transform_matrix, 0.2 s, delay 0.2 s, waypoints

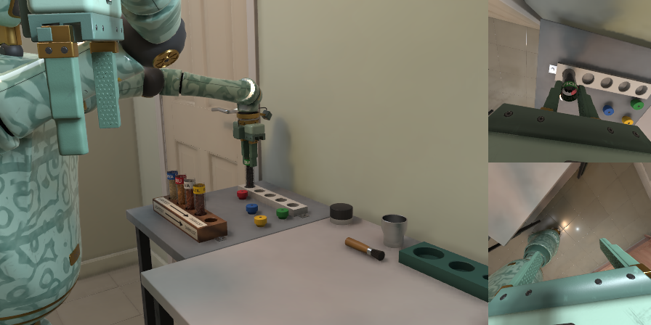R 346 -453 1192, 0 0 -100, 0 -100 0, 110. L 528 546 901, 0 0 -100, 50 -87 0, 30. Base. Camera 466 -880 1261, 3 97 -25, 100 -4 -3
right matrix: 1.000 0.000 -0.004 0.346 0.000 -1.000 0.001 -0.453 -0.004 -0.001 -1.000 1.192; gripper: 0.110
left matrix: 0.866 0.500 0.002 0.528 0.500 -0.866 -0.002 0.546 0.001 0.002 -1.000 0.901; gripper: 0.030
base: 0.000 0.000 0.000

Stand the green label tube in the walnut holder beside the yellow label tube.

right matrix: 1.000 0.000 0.000 0.347 0.000 -1.000 0.000 -0.453 0.000 0.000 -1.000 1.192
left matrix: 0.865 0.501 -0.010 0.527 0.501 -0.865 -0.006 0.542 -0.011 0.000 -1.000 0.939; gripper: 0.024
